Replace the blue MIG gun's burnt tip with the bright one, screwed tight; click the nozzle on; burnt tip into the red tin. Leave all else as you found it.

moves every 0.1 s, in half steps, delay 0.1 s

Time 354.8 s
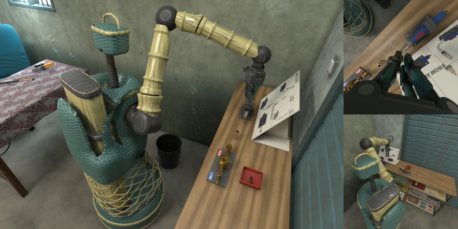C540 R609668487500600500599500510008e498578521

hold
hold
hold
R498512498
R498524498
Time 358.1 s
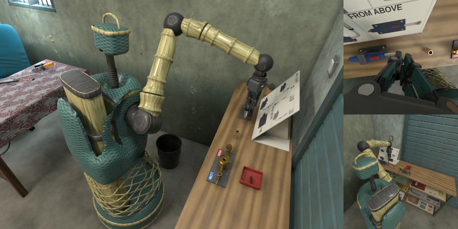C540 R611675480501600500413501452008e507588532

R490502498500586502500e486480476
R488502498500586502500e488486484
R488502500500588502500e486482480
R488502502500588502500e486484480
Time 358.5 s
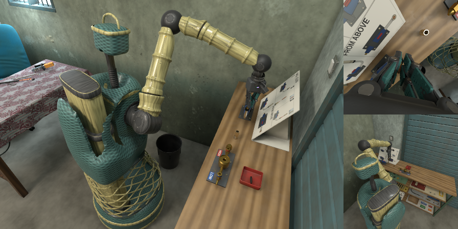C540 R609675480501600500401501515008e503584528

R490502504500586502500e490490488
R490502506500586502500e492494496
R492502508500586502500e490488486
R492502510500586502500e490488482
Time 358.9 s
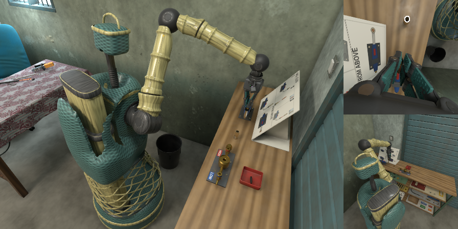C540 R607675481501600499432501573008e500581526

R494502510502588502500e492494490
R496502510502588502500e496496496
R498502512500586502511e498496496
R498502508500564502500e498500500
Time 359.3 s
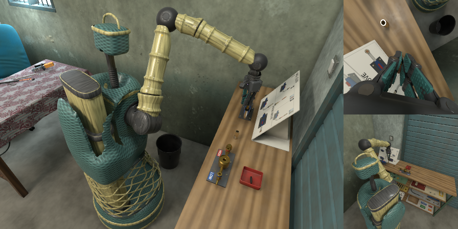C540 R606675483500600499492501600009e499580525

R500502504502528500500
hold
hold
R500498496500468500500
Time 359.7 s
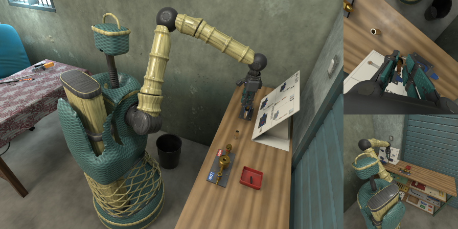C540 R606676484500600500512500599019e499581525

R500498490500420500500
R502498484500392500500
R504498484500384498500
R508498490500382498500e501454372
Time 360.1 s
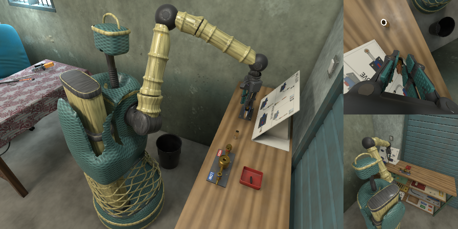C540 R606676481500600500453500588019e498571506

R510498492500382500500e507460366
R512498492502384500500
R516498496502384498500
R514498500500386498500e517492406
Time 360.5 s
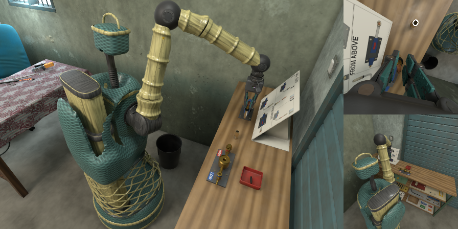C540 R609676480500600500402500518019e501565477

R512498502500390498500e514500452
R512500508500394500500e514502480
R512500510500394500500e512502490
R510498510500394498500e510502492
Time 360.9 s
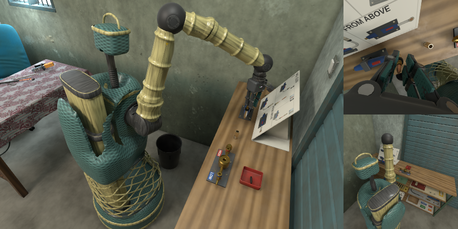C540 R612676481500600500421500438019e504565470

R506498512500394498500e506502494
R504498514500394500500e506502496
R502500514500396500500e504500498
R498500514500398500500e500500500
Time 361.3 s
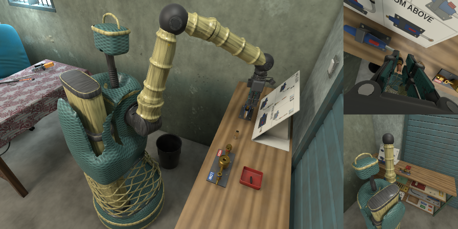C540 R613675483500600500491500400019e505565469

R494500512500398498500e498500502
R494498512500398498500e496498504
R492498512500398500500e494498508
R490500510500400500500e492498510
